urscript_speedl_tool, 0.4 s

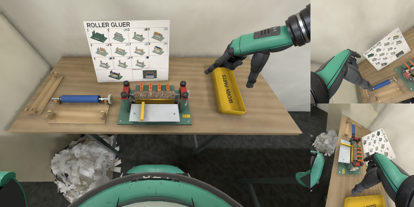R 209 240 249, 0 100 0, -89 -1 46, 72, tips 15 -12 123, 15 106 124, 6 44 75, -10 40 66, -22 39 59. L -267 -7 372, 0 100 0, 0 0 -100, 72, tips 15 12 123, 15 -105 124, 6 -44 74, -10 -40 66, -21 -40 60. Base. Head 0 50. Camera 1299, 0 83 55, 100 0 0

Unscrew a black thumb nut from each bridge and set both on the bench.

speedl(in_tool([0.001, 0.019, -0.005, 0.00, 0.00, 0.04]), a=5) # right
rq_move(105) # right
set_thumb([0.001, 0.028, 0.003]) # right
set_index([0.000, -0.029, 0.003]) # right
set_middle([0.000, 0.000, 0.000]) # right
set_ring([0.000, 0.000, 0.000]) # right
set_little([0.000, 0.000, 0.000]) # right
speedl(in_tool([-0.046, -0.002, 0.168, 0.01, -0.01, 0.50]), a=5) # left
rq_move(114) # left
set_thumb([0.000, -0.028, 0.003]) # left
set_index([0.000, 0.046, 0.003]) # left
set_middle([0.000, 0.000, 0.000]) # left
set_ring([0.000, 0.000, 0.000]) # left
set_little([0.000, 0.000, 0.000]) # left
set_base([0.000, 0.000, 0.000])
set_head([0.00, 0.00])
